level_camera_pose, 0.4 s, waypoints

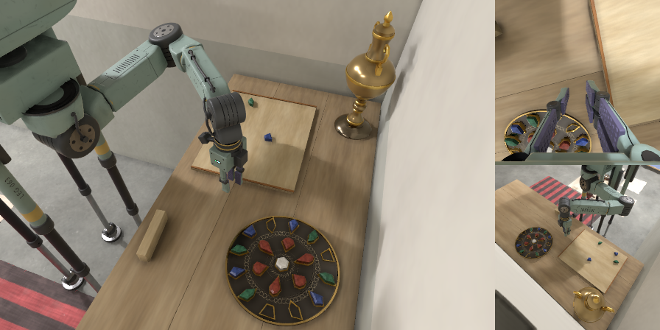R -43 715 552, 0 100 0, 56 0 83, 29. Base. Camera 794, 0 76 65, 100 0 0
R489679388500600500556500583029 B500500500

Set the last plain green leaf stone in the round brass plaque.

R483679424499600500577500564029
